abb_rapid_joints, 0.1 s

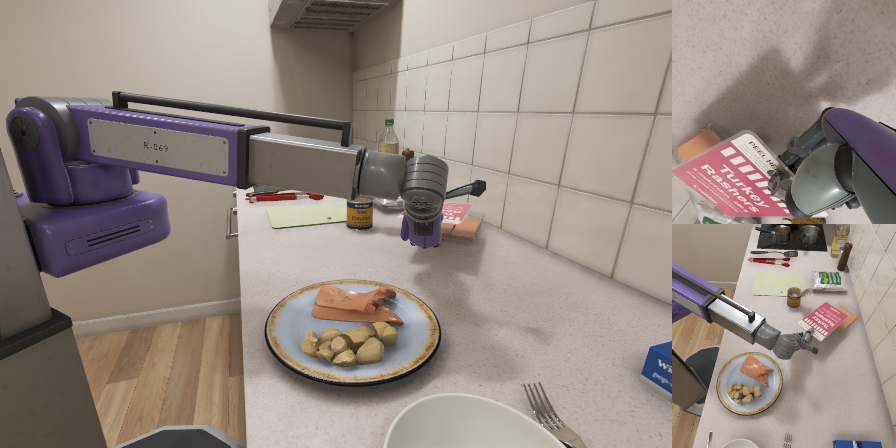R joints 73 83 154 50 -83 85, 428 -570 90, 97 25 -5, -5 -3 -100, 0, tips 15 41 121, 25 51 120, 7 51 123, -8 28 64, -17 31 57. Torso joints 702. Camera -294 -743 324, 82 47 -32, 49 -87 -1
MoveAbsJ [72.8,82.8,154.3,50.3,-82.7,85.4], vmax, fine, tool0;
g_MoveTo 0.0;
Set_thumb [15.5,41.0,121.5];
Set_index [24.6,51.0,120.1];
Set_middle [6.8,51.0,122.8];
Set_ring [-7.8,28.3,64.4];
Set_little [-17.0,30.9,56.5];
Set_torso [702.0];

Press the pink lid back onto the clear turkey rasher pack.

MoveAbsJ [69.5,82.8,179.5,50.3,-80.1,88.2], vmax, fine, tool0;
Set_thumb [20.5,74.6,101.0];
Set_index [19.0,35.4,112.5];
Set_middle [4.2,33.5,111.4];
Set_ring [-8.0,28.0,63.8];
Set_little [-16.6,31.0,57.1];
